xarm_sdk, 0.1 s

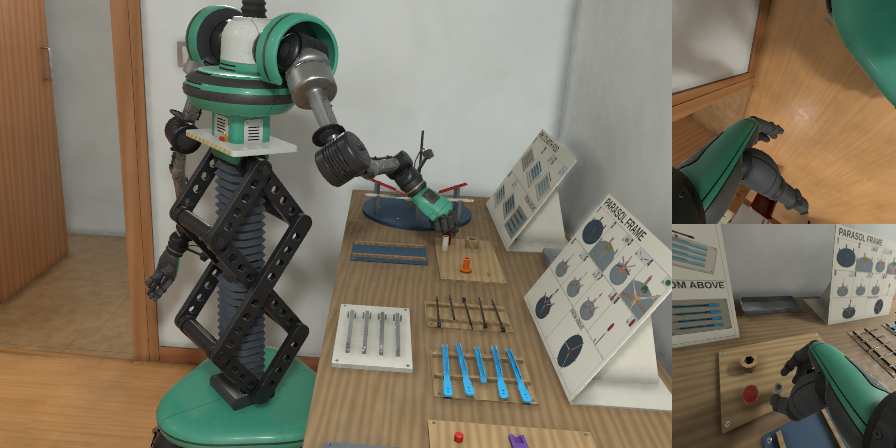R 383 -379 826, 41 8 -91, 17 -99 -1, 18, tips 14 24 124, 15 70 125, 7 43 74, -10 40 66, -21 39 60. L -163 356 489, -84 -16 -51, -37 -53 76, 96, tips 15 12 123, 21 -106 124, 4 -106 125, -13 -107 122, -28 -104 102. Base. Camera -861 -1580 1426, 56 76 -33, 81 -58 4
right.set_servo_cartesian([383.3, -379.2, 826.4, -179.2, -24.9, 9.3])
right.set_gripper_position(157)
right.move_thumb(14.5, 23.8, 124.2)
right.move_index(15.0, 70.0, 125.5)
right.move_middle(6.7, 43.0, 74.3)
right.move_ring(-10.0, 39.8, 65.6)
right.move_little(-21.5, 38.8, 59.8)
left.set_servo_cartesian([-163.3, 355.7, 488.6, 124.0, 23.1, -64.6])
left.set_gripper_position(850)
left.move_thumb(15.1, 12.0, 123.1)
left.move_index(21.1, -105.7, 124.2)
left.move_middle(4.0, -106.2, 125.3)
left.move_ring(-12.5, -106.9, 121.5)
left.move_little(-28.1, -104.4, 102.2)
base.move(0.0, 0.0, 0.0)

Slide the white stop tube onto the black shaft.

right.set_servo_cartesian([383.2, -379.4, 812.1, -179.2, -25.0, 9.3])
right.move_thumb(14.1, 23.5, 124.5)
right.move_index(14.9, 69.7, 125.4)
right.move_middle(6.7, 43.1, 74.5)
right.move_ring(-10.1, 39.8, 65.0)
right.move_little(-21.3, 38.8, 59.9)
left.set_servo_cartesian([-163.2, 355.6, 488.6, 124.0, 23.1, -64.6])
left.move_thumb(15.0, 11.9, 123.1)
base.move(-0.1, -0.1, 0.0)
